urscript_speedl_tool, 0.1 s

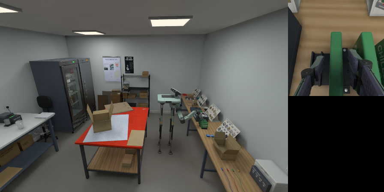R 1178 1326 2328, 59 80 -6, -10 0 -99, 44. Base. Camera 2255, 0 33 94, 100 0 0

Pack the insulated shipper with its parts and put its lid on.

speedl(in_tool([0.000, 0.000, 0.000, 0.00, 0.00, 0.00]), a=5)
rq_move(234)
set_base([0.000, 0.000, 0.00])
